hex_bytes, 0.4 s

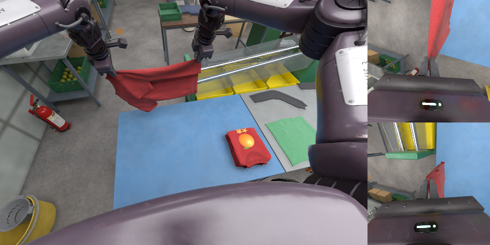R 70 381 609, -10 93 36, 24 37 -90, 5. L -302 380 510, -10 93 36, 24 38 -90, 4. Base. Camera 772, 0 83 55, 100 0 0

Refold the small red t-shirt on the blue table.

8108F693C8488127FAF097FA8FA93A8418107F5F26800800800
